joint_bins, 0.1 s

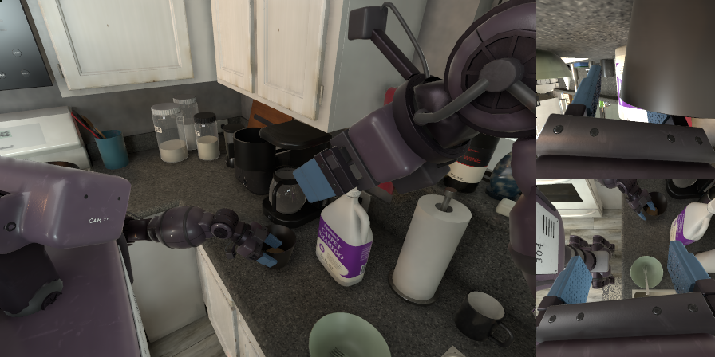R joints 82 59 -20 119 -57 83 -9, 389 -90 558, 0 73 -68, 98 12 13, 94. L joints 7 49 -20 125 45 -49 -10, 506 222 84, 65 -50 -57, 71 67 21, 55. Torso joints 301. Camera 174 -280 700, 45 73 -51, 85 -53 1

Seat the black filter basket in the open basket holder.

128 128 128 128 128 128 128 255 128 128 128 128 128 128 128 40 128
